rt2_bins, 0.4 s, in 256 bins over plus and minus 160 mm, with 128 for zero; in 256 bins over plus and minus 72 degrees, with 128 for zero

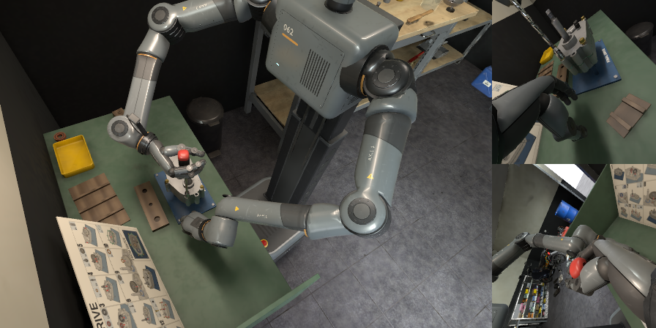R 449 -9 1143, -88 47 0, 44 82 -37, 6, tips 17 34 124, 24 57 125, 6 56 125, -14 60 121. L 513 70 880, 0 0 -100, -22 97 0, 58, tips 16 -9 124, 27 -84 125, 6 -84 125, -13 -40 67. Base. Camera 698 392 1807, -42 -39 -82, -77 62 10

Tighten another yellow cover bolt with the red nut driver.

0 128 128 127 128 128 128 255 128 133 128 128 126 128 128 126 128 129 126 128 128 128 128 128 128 128 101 128 128 128 128 128 128 128 128 128 128 128 128 128 128 128
